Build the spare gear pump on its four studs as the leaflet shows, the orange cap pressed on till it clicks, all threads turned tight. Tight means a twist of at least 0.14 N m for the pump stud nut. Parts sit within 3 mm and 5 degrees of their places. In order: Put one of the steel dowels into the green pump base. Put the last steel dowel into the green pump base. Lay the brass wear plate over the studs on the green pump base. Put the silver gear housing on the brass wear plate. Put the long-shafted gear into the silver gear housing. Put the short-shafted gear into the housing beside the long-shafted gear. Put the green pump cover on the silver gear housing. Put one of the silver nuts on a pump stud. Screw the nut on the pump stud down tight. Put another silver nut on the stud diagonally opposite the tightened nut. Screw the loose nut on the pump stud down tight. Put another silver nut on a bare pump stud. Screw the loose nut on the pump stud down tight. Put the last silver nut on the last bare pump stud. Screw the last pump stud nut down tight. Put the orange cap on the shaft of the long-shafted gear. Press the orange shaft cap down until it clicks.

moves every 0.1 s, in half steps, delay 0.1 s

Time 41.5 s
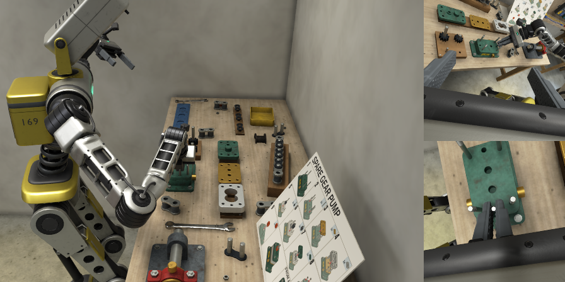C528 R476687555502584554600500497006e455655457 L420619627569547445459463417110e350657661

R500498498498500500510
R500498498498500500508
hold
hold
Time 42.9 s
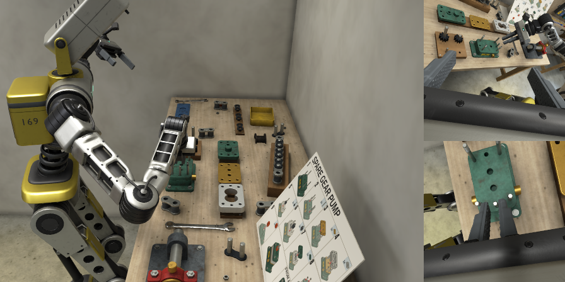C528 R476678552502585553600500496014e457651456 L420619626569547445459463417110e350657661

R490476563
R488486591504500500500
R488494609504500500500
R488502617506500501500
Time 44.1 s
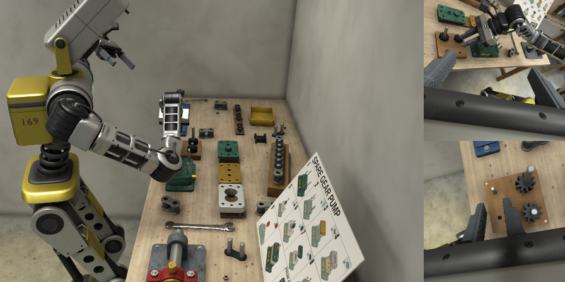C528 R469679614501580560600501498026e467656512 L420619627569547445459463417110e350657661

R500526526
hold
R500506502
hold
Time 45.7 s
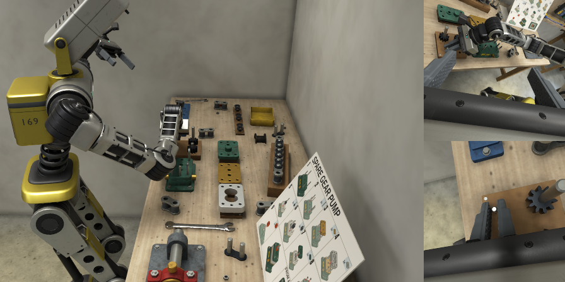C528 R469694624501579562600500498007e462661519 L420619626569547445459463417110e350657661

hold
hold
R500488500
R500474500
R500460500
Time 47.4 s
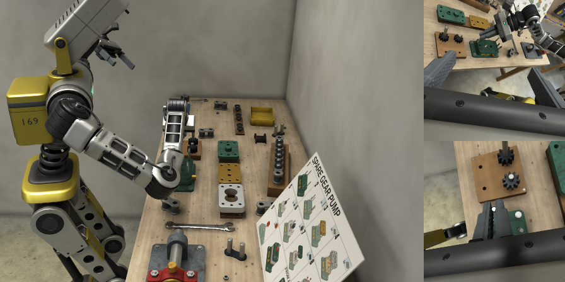C528 R475675588501579562600500498006e467657487 L420619626569547445459463417110e350657661

R506530478
R503518492
R500508498
R500502500
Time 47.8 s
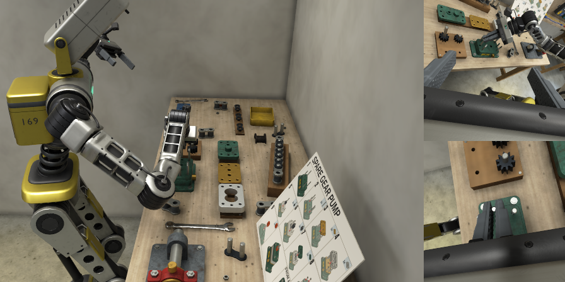C528 R477681582501579562600500498006e464659480 L420619626569547445459463417110e350657661

hold
hold
R500504500
R502508500
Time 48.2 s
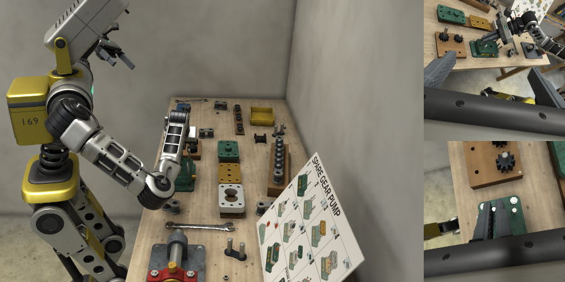C528 R477681582501579561600500498006e464659480 L420619626569547445459463417110e350657661

R502510500
R500508500
R500510500
R500510500
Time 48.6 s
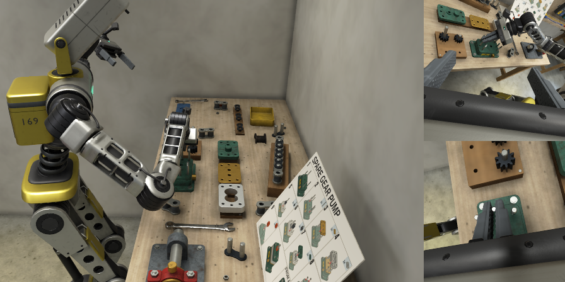C528 R477683582501579561600500498006e464660480 L420619626569547445459463417110e350657661

R500510500
R500510500
R500514500
R500518500
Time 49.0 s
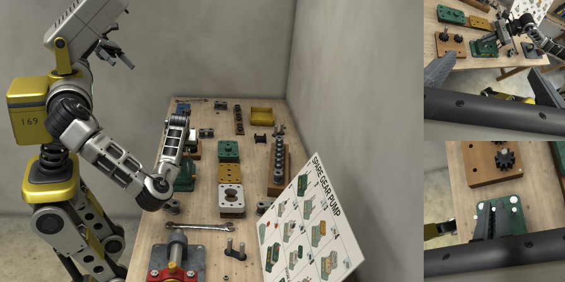C528 R477684582501578562600500498006e463660480 L420619626569547445459463417110e350657661

R500500500500500500500
hold
hold
hold
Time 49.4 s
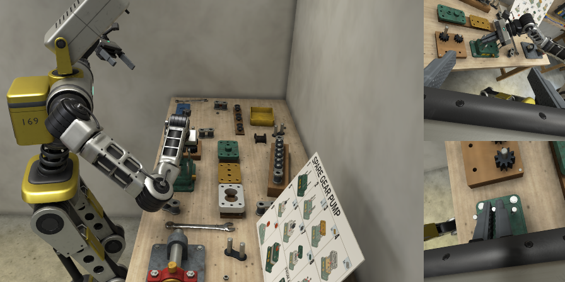C528 R477684582501578562600500498006e463660480 L420619627569547445459463417110e350657661

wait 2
R500508500
R500518498
R500526498
R500534498498502502500
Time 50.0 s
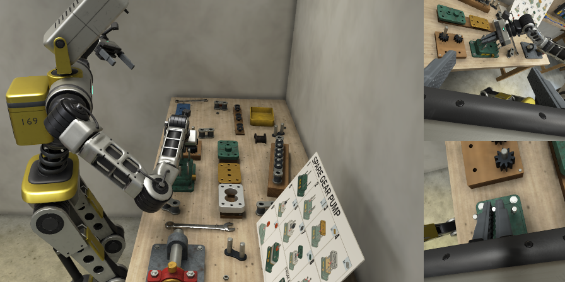C528 R477685582502578563600499498006e463660479 L420619626569547445459463417110e350657661

R500538496
R500544496
R500546496
R500544496
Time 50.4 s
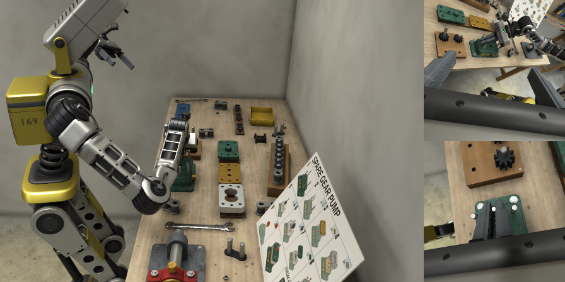C528 R477686582502576564600499498006e461661478 L420619626569547445459463417110e350657661

hold
hold
R498528496
R498518496
R498508498
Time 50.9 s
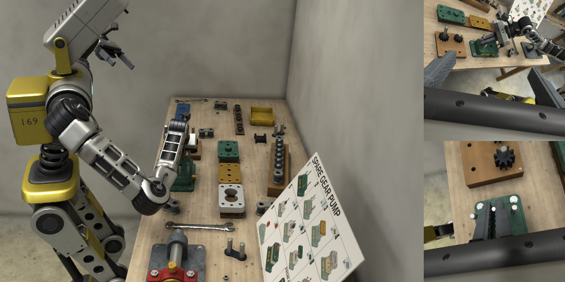C528 R477687582502576565600499497006e461662478 L420619626569547445459463417110e350657661

R498500498
hold
R500498496496500502510
R500498496498500502509
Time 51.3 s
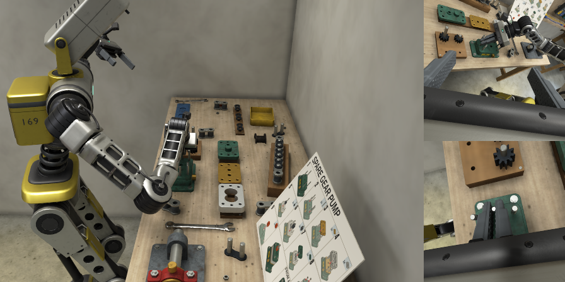C528 R477687582502578563600500497008e462662479 L420619627569547445459463417110e350657661

R500500498498500500500
hold
hold
hold
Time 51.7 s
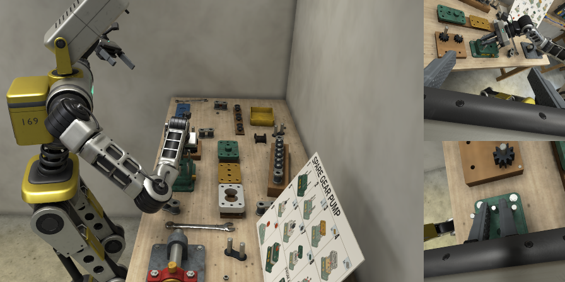C528 R477686582502579562600500497015e462661479 L420619626569547445459463417110e350657661

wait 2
R498488496
R499474492
R501462486
R501456484
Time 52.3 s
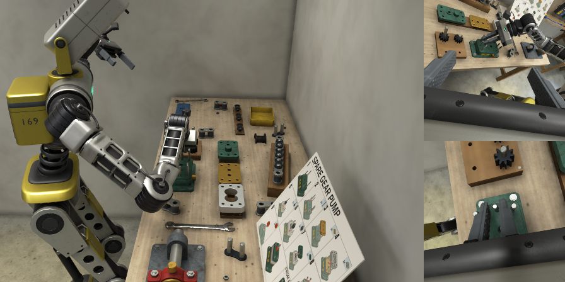C528 R477683581502579562600500497015e463660479 L420619626569547445459463417110e350657661

R506452480
R514454477500500500540
R545466472500500500540
R573484466500498500540
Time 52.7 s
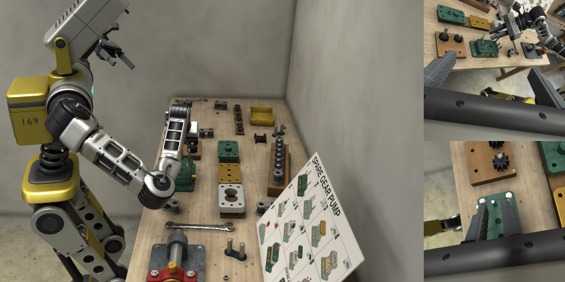C528 R479673576502579562600500497036e465655476 L420619626569547445459463417110e350657661

R598504462500498500540
R610518461500500500540
R613532466
R607540473500500500500
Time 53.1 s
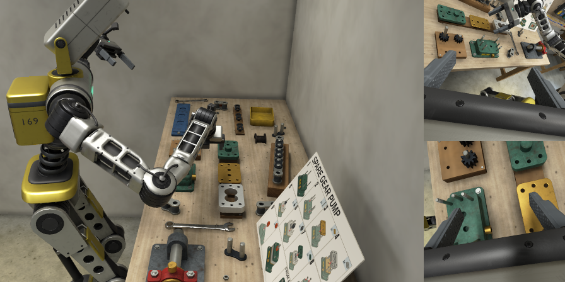C528 R501674568501579562600500498100e467651473 L420619626569547445459463417110e350657661

R588546482
R567546490
R540540499
R520532504
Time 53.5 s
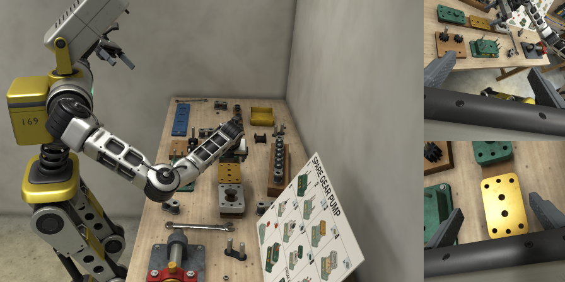C528 R518684564501579562600501498100e469651478 L420619626569547445459463417110e350657661

R508520503
hold
hold
hold
R497518506
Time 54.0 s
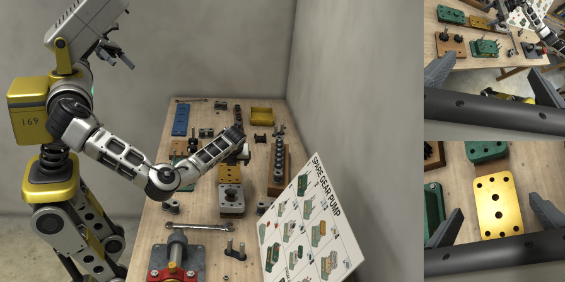C528 R520687565501579562600500498100e469652480 L420619626569547445459463417110e350657661

R497536514498500500500
R499540516
R501534512
R499526508
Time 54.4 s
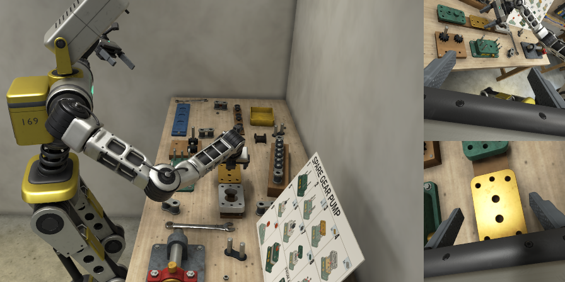C528 R520693567501579561600500498100e468654482 L420619627569547445459463417110e350657661

R499518506
R500510502
R500504500500500498460
R502500500500500500460
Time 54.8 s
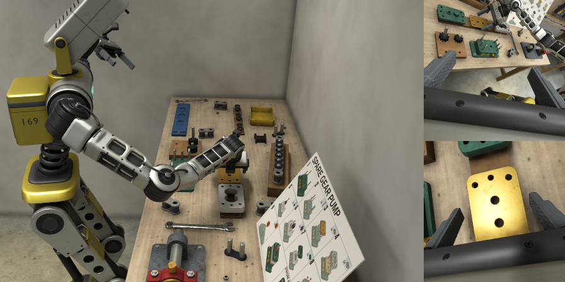C528 R520697568501579561600500498100e468655484 L420619626569547445459463417110e350657661

R500498500500500500460
R500498500500500500490
R500498500500500500490
R500498500500500500490
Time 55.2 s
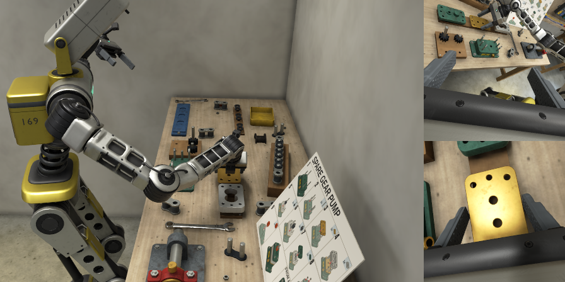C528 R520697568502579561600499498081e468655484 L420619626569547445459463417110e350657661

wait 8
R500486500
R500472500
R498460500
R492452499
R478442500
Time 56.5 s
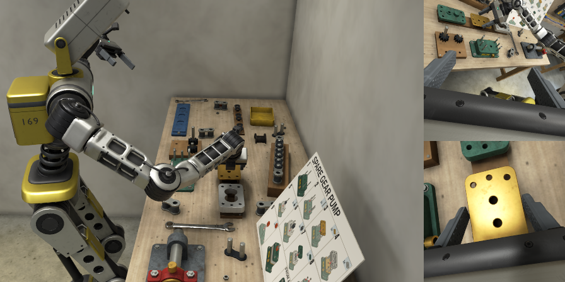C528 R519693568502579561600500498081e468654483 L420619626569547445459463417110e350657661

R462436501
R440434501
R418434501
R403440502e489500469
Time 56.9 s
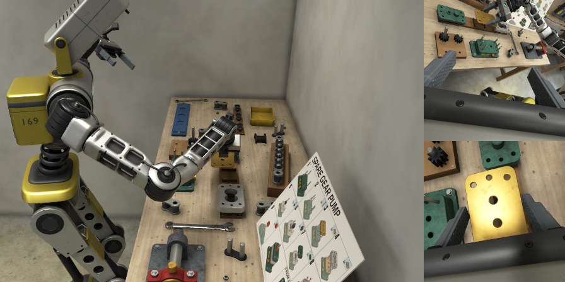C528 R511680568502579561600499498081e469651478 L421619626569547445459463417110e350657661

R398452501
R395472503
R399490503
R420512501
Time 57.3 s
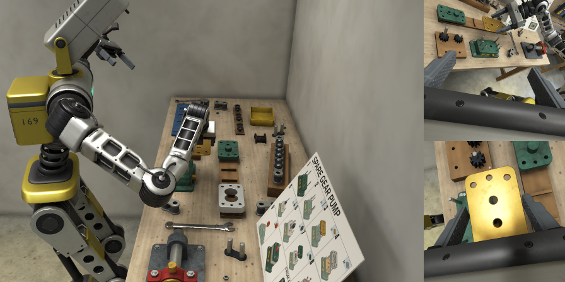C528 R490669569502579561600499498081e466651471 L420619626569547445459463417110e350657661

R446524501
R470530499
R486526499
R496516500
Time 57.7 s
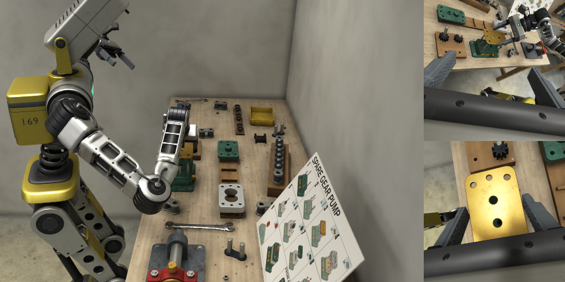C528 R477674569502579561600499498081e463654469 L420619626569547445459463417110e350657661

hold
hold
hold
R500498500
R502504500
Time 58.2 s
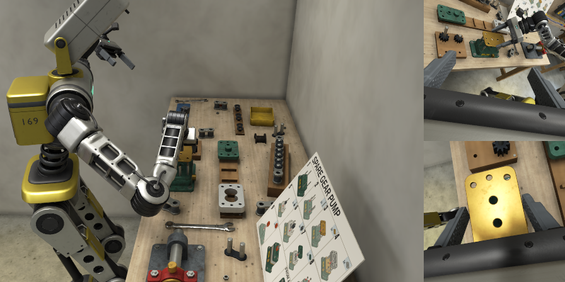C528 R476676569502579561600500498081e462655468 L420619626569547445459463417110e350657661

R502508500
R500510500
R500510500
R500510500
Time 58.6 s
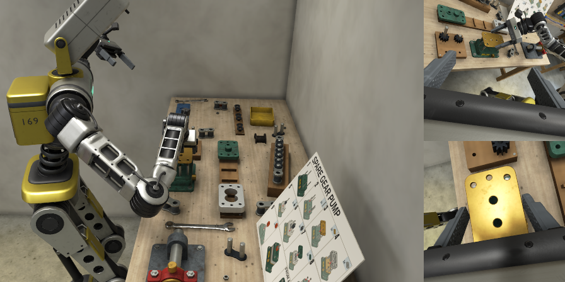C528 R477679569502579561600499498081e461656468 L420619626569547445459463417110e350657661

R500508500
R500508500
R500508500
R500510500
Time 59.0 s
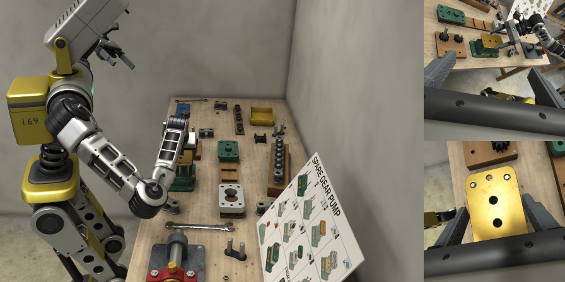C528 R477681569502579561600499498081e461657468 L420619626569547445459463417110e350657661

R500510500
R500508500
R500508500
R500512500
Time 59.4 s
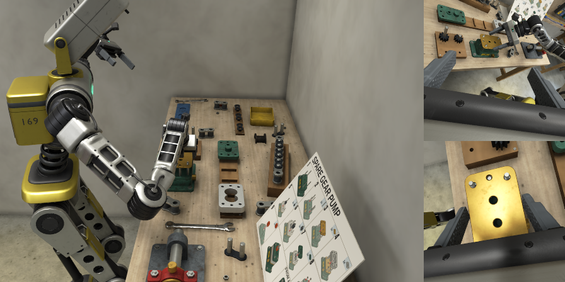C528 R477683569502579561600499498081e460658468 L420619626569547445459463417110e350657661

R500512500
R500508500
R500508500
R500508500
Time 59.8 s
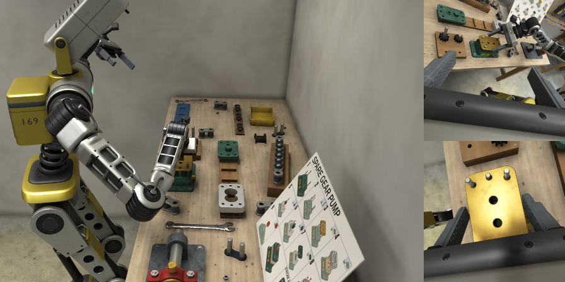C528 R477686569502579561600499498081e459659468 L420619626569547445459463417110e350657661

R500510500
R500510500
R500508500
R500508500
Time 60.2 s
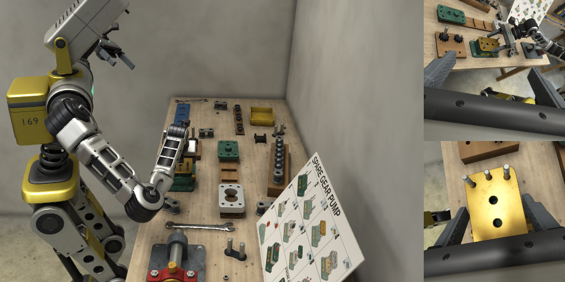C528 R477688569502579561600499498081e458659467 L420619626569547445459463417110e350657661

R500508500
R500510500
R500510500
R500510500
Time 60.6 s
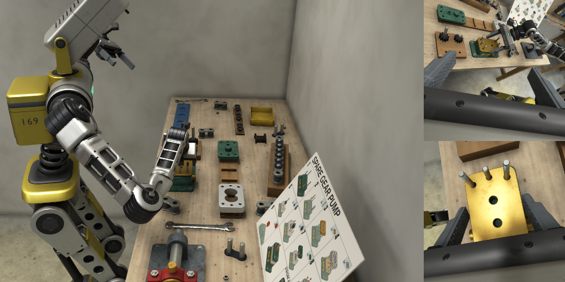C528 R477691569502579561600499498081e457660467 L420619626569547445459463417110e350657661

R500508500
hold
hold
R500502500500500500513
R502500502
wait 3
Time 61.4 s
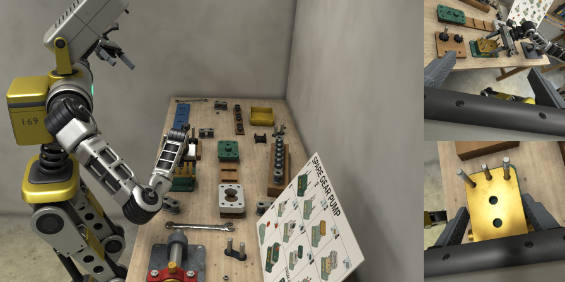C528 R477692569502579561600499498081e457661467 L420619626569547445459463417110e350657661

hold
hold
hold
hold
